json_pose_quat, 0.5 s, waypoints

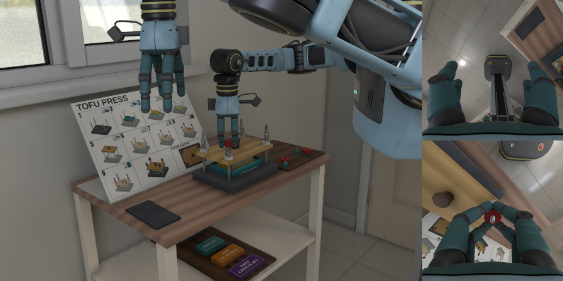R 406 -268 146, 0 0 -100, -6 100 0, 0, tips 19 -8 132, 19 8 132, -19 9 132, -19 -7 132. L 495 86 347, 0 0 -100, 0 -100 0, 112, tips 19 66 131, 19 -66 131, -19 -66 131, -19 66 131. Base. Camera 334 778 489, 11 -95 -31, -99 -10 -3
{"right": {"position": [0.406, -0.268, 0.146], "rotation": [0.001, -0.029, 1.000, -0.001], "gripper": 0.000, "thumb": [0.019, -0.008, 0.132], "index": [0.019, 0.008, 0.132], "middle": [-0.019, 0.009, 0.132], "ring": [-0.019, -0.007, 0.132]}, "left": {"position": [0.495, 0.086, 0.347], "rotation": [0.001, -1.000, 0.000, 0.001], "gripper": 0.112, "thumb": [0.019, 0.066, 0.131], "index": [0.019, -0.066, 0.131], "middle": [-0.019, -0.066, 0.131], "ring": [-0.019, 0.066, 0.131]}, "base": [0.000, 0.000, 0.000]}

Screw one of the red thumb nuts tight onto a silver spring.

{"right": {"position": [0.406, -0.268, 0.145], "rotation": [0.000, 0.093, 0.996, -0.001], "gripper": 0.025, "thumb": [0.019, -0.021, 0.131], "index": [0.019, 0.022, 0.131], "middle": [-0.019, 0.019, 0.132], "ring": [-0.019, -0.021, 0.131]}, "left": {"rotation": [0.000, -1.000, 0.000, 0.000]}}
